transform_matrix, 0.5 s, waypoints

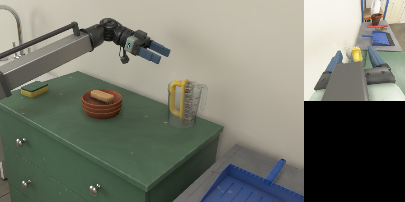R 1036 544 240, 83 -48 -27, -50 -87 0, 81. Camera 847 -559 591, 13 89 -43, 99 -12 6
matrix: 0.240 -0.501 0.832 1.036 -0.135 -0.865 -0.483 0.544 0.961 0.004 -0.275 0.240; gripper: 0.081

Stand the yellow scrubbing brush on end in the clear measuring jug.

matrix: 0.238 -0.505 0.829 1.036 -0.139 -0.863 -0.486 0.544 0.961 0.001 -0.276 0.240; gripper: 0.094
